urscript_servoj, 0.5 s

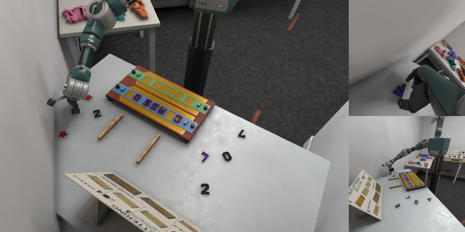R joints 55 48 -75 52 52 -93 138, 501 -500 -13, 0 0 -100, -64 -77 0, 32, tips 15 14 124, 15 79 125, 7 44 74, -10 40 66, -21 40 59. Torso joints 856. Base. Camera 1121 36 886, -60 -8 -79, -21 98 6
servoj([0.9535, 0.8371, -1.3106, 0.9134, 0.9102, -1.6265, 2.4126])
rq_move(170)
set_thumb([0.015, 0.014, 0.124])
set_index([0.015, 0.079, 0.125])
set_middle([0.007, 0.044, 0.074])
set_ring([-0.010, 0.040, 0.066])
set_little([-0.021, 0.040, 0.059])
set_torso([0.856])
set_base([0.000, 0.000, 0.0000])

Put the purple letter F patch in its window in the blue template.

servoj([0.9436, 0.8195, -1.3100, 0.8853, 0.9053, -1.6083, 2.4104])
rq_move(186)
set_thumb([0.015, 0.020, 0.124])
set_index([0.015, 0.074, 0.125])
set_middle([0.007, 0.044, 0.073])
